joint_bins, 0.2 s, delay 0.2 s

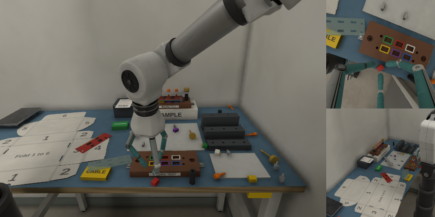R joints 69 97 -118 137 -138 50 -28, 202 -345 61, 19 2 -98, -9 -100 -4, 30, tips 0 -21 200, 19 11 199, -19 11 199. Torso joints 529. Base. Camera -220 -435 435, 91 11 -41, 10 -99 -4

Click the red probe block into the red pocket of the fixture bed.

131 127 125 126 133 129 151 45 128 128 128 128 128 128 128 128 128 128 128 128 128
